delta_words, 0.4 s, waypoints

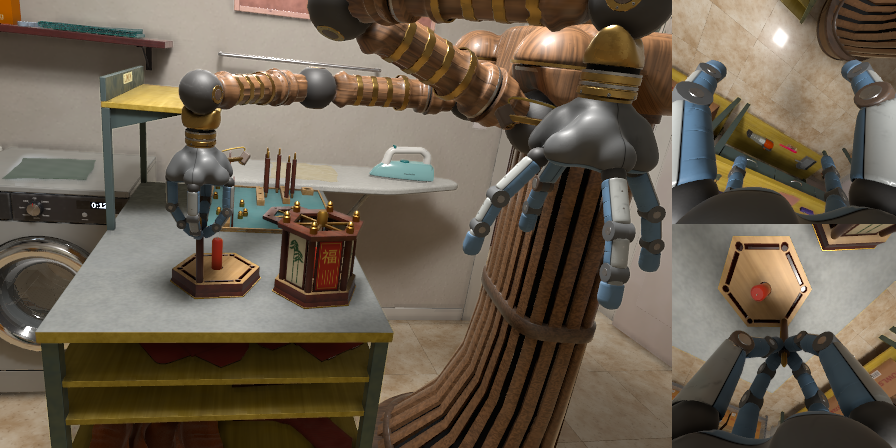R -245 391 996, 0 100 1, 3 1 -100, 9, tips 0 -14 176, 15 0 176, 0 14 176, -14 0 176. L 297 204 569, 0 100 0, -2 0 100, 195, tips 0 110 179, 110 0 179, 0 -110 179, -110 0 179. Base. Camera 544, 3 33 94, 99 -10 0

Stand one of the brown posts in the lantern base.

R right 1 down 13 away 1 tipaway 0 close 9t500519487i473500481m500473481r527500481 L right 0 B500500500
